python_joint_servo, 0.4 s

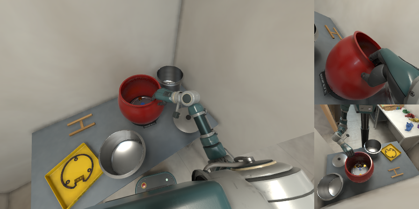R joints 4 20 -4 109 59 -63 -45, 511 -96 250, 29 27 -92, 55 74 39, 8, tips 15 32 123, 21 59 123, 4 52 125, -12 56 122, -28 67 109. Torso joints 858. Base. Head -12 56. Camera 123 -18 817, 55 -11 -83, -21 -98 0
arm.servo_j([0.078, 0.353, -0.067, 1.911, 1.032, -1.101, -0.785])
arm.gripper.move(0.008)
arm.move_thumb(0.015, 0.032, 0.123)
arm.move_index(0.021, 0.059, 0.123)
arm.move_middle(0.004, 0.052, 0.125)
arm.move_ring(-0.012, 0.056, 0.122)
arm.move_little(-0.028, 0.067, 0.109)
torso.move(0.858)
base.move(0.000, 0.000, 0.000)
head.move(-0.208, 0.976)

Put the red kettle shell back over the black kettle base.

arm.servo_j([0.081, 0.356, -0.076, 1.903, 1.033, -1.103, -0.792])
arm.gripper.move(0.012)
arm.move_thumb(0.015, 0.030, 0.123)
arm.move_index(0.021, 0.061, 0.123)
arm.move_middle(0.004, 0.053, 0.125)
arm.move_ring(-0.013, 0.058, 0.122)
arm.move_little(-0.028, 0.069, 0.109)
